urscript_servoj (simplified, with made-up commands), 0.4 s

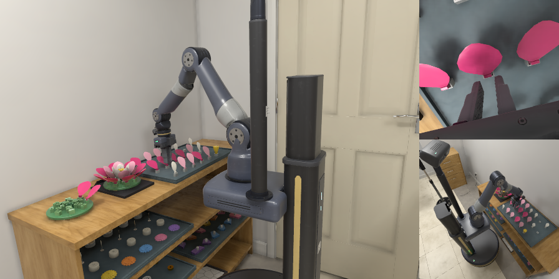R joints 7 43 87 -1 54 -6, 505 -56 56, -7 0 -100, -1 -100 0, 20. Torso joints 477. Base. Camera -408 998 468, 52 -82 -22, -85 -52 -4
servoj([0.1201, 0.7485, 1.5258, -0.0142, 0.9343, -0.0970])
rq_move(209)
set_torso([0.477])
set_base([0.000, 0.000, 0.0000])

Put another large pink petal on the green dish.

servoj([0.1202, 0.7835, 1.5303, -0.0154, 0.8967, -0.0959])
rq_move(234)
set_base([0.000, 0.000, 0.0001])
